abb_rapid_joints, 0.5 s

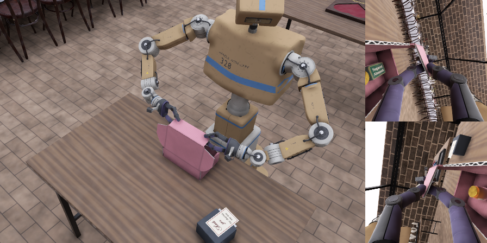R joints 60 46 -102 89 23 36 -123, 439 -83 220, 23 97 5, 18 0 -98, 0, tips 0 -7 145, 0 7 145. L joints 51 47 -85 90 9 37 -130, 438 84 219, 24 -97 4, -17 0 99, 0, tips 0 8 146, 0 -7 146. Torso joints 545. Base. Camera 1274 591 1282, -56 -43 -71, -64 77 3
T_ROB_R: MoveAbsJ [60.3,45.8,-101.7,88.6,23.1,36.5,-122.9], vmax, fine, tool0;
T_ROB_R: g_MoveTo 0.0;
T_ROB_R: Set_thumb [0.0,-7.0,145.5];
T_ROB_R: Set_index [0.0,7.5,145.5];
T_ROB_L: MoveAbsJ [51.2,47.1,-85.5,90.4,9.1,36.7,-130.4], vmax, fine, tool0;
T_ROB_L: g_MoveTo 0.0;
T_ROB_L: Set_thumb [0.0,7.7,146.0];
T_ROB_L: Set_index [0.0,-6.6,145.8];
Set_torso [544.7];
Set_base [0.0,0.0,0.0];

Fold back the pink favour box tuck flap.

T_ROB_R: MoveAbsJ [52.5,35.4,-100.7,67.6,38.0,52.0,-147.1], vmax, fine, tool0;
T_ROB_R: Set_thumb [0.0,8.1,137.8];
T_ROB_R: Set_index [0.0,-13.2,134.4];
T_ROB_L: MoveAbsJ [48.2,38.2,-89.3,72.6,22.0,52.3,-158.2], vmax, fine, tool0;
T_ROB_L: Set_thumb [0.0,-8.0,137.6];
T_ROB_L: Set_index [0.0,14.9,133.9];
Set_base [-0.1,0.0,0.0];
